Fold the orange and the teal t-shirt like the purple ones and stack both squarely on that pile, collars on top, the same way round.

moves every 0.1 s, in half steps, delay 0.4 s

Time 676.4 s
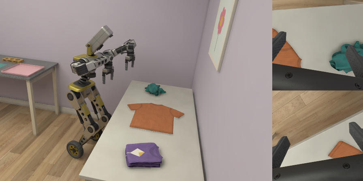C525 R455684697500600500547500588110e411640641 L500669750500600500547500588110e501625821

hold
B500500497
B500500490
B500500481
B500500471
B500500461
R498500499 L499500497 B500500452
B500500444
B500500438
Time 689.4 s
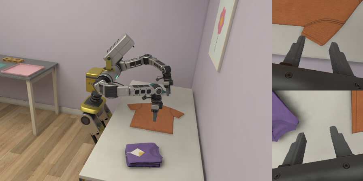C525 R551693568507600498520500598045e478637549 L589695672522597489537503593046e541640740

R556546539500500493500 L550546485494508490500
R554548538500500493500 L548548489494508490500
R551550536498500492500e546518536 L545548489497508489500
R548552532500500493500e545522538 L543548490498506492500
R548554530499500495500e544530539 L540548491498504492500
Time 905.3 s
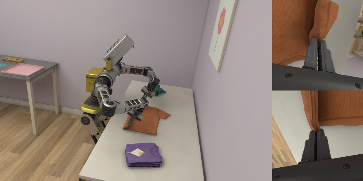C525 R506723594460591510589541482002e472665543 L532713668457590508417458536004e544668736

R511516497498500496500 L522536494497512498500
R508514498 L519534495498512496500
R505512499 L514530496498510496500
R505512499 L510526499497508498500
R504510500 L505520499497506498500
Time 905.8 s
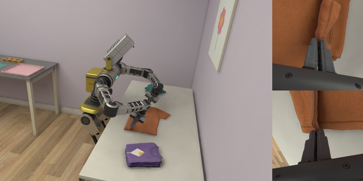C525 R511728593462592509590539482002e476666545 L542723666461592510422461549004e544671731

R502506501 L504514498498504499500
R500502500499500497500
hold
L500500500
hold
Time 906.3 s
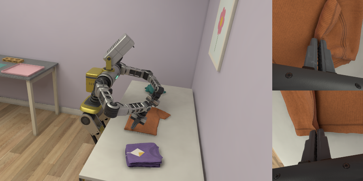C525 R513731593463592508591538482002e477667545 L545730665464593510425464556004e544674729

hold
L495500504503500499500
L488502509504498500500
L484502512504494500500
L484502512503494502500
L484502512505496503500
L485502510506496501500
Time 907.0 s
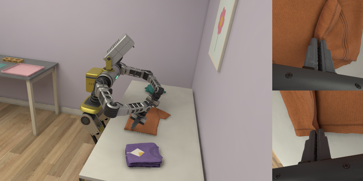C525 R513731593464593508591537482002e477667545 L544731665464593511425464556004e544674728

hold
hold
L500500500
hold
hold
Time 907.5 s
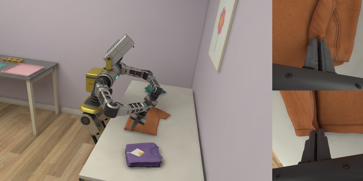C525 R513731593464593508591537482002e477667545 L540731668462592514423461550004e544675731

L508500493496504502500
L519500488494510503500
L522500485491512504500
L520500486492510502500
L511500493495506501500
L504500498
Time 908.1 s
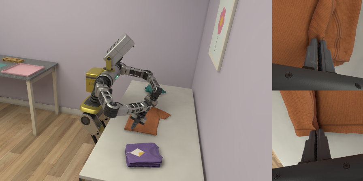C525 R513731593464593508591537482002e477667545 L541731667462591513424461552004e544675730

hold
hold
R508500498500500500520 L510500494500500500518
R516500496 L520498489
R520500498 L523498488
R518498497 L520496489
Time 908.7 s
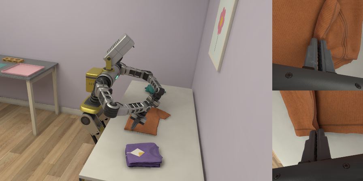C525 R513731593464593508591537482002e477667545 L544731665461591511428462559004e544675727

R515496497 L522496490
R515496497 L522494490
R515494497 L523492492
R515488497 L520488493
R513484498 L519484495
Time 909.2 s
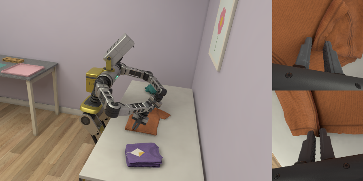C525 R517731592464593508591537482022e479667546 L549731663460591511429462559022e544675723

R514484496 L521482496
R525480493499500495500 L534478494498502492500
R539478492497500489500 L549474491496504484500
R555476488497502482500 L566472490492506477500
R569478484495502476500 L578474489489506471500
